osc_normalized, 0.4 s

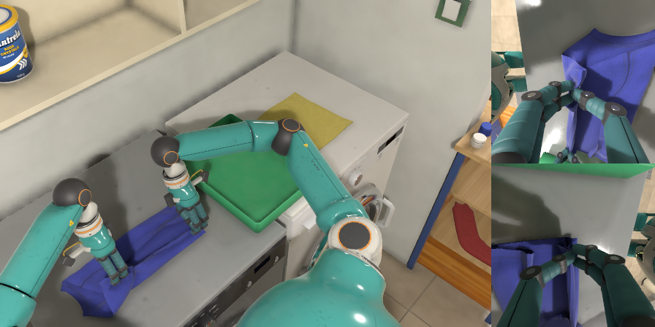R 466 -101 40, -28 -1 -96, -96 -2 28, 0, tips 0 -5 143, 12 7 145, -12 6 145. L 473 128 76, -27 0 -96, 96 2 -27, 0, tips 0 6 143, 12 -7 146, -12 -6 145. Base. Camera -121 309 1003, 48 -49 -72, -72 -69 -1

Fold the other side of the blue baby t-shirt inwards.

[0.068, 0.000, -0.005, -0.006, 0.163, 0.001, 0.99, 0.000, 0.000, 0.000, 0.000, 0.000, 0.000, 0.000, 0.000, 0.000, 0.221, 0.013, -0.036, -0.101, 0.162, -0.267, 1.00, 0.000, 0.000, 0.000, 0.000, 0.000, 0.000, 0.000, 0.000, 0.000, 0.000, 0.000, 0.000]
